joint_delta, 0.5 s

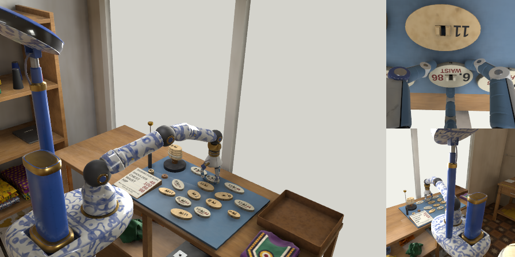R joints 13 70 2 43 -3 67 -73, 687 -135 879, 0 -1 -100, 47 88 0, 58, tips 0 -37 146, 33 18 146, -32 18 146. Torso joints 579. Base. Camera -684 -1087 1960, 70 57 -43, 64 -77 4

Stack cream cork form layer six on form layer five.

R467414502542500544536485t500504499i494498498m507496498 B500500500
